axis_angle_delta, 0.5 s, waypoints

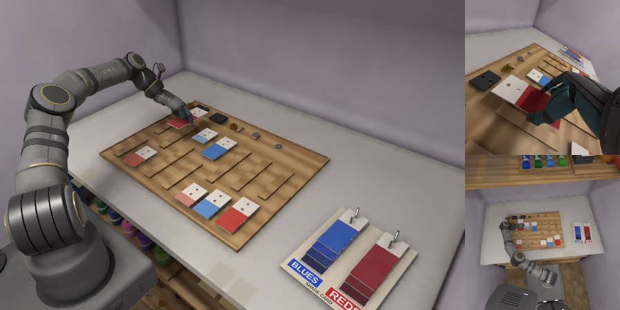R 562 219 82, 34 -2 -94, -1 -100 1, 32, tips 12 8 104, 13 69 105, 5 37 53. Base. Camera -24 -509 651, 58 53 -62, 65 -76 -4

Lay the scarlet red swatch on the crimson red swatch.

position: 0.0 -0.1 0.0; gripper: 1.7; thumb: 0.1 1.6 -0.2; index: 0.1 -1.6 -0.2; middle: 0.0 0.1 -0.1
base: 0.0 -6.9 0.0
